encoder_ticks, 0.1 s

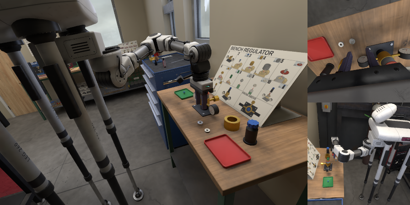R joints -47 102 89 129 -99 -83 -81, 592 -117 946, 0 0 -100, 1 100 0, 41. Torso joints 653. Base. Camera 309 -633 1282, 12 88 -46, 96 -22 -17
1518,3206,3066,3518,917,1103,1122,41,653,0,0,2048

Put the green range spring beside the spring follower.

1466,3231,3014,3477,862,1068,1207,43,652,0,0,2048
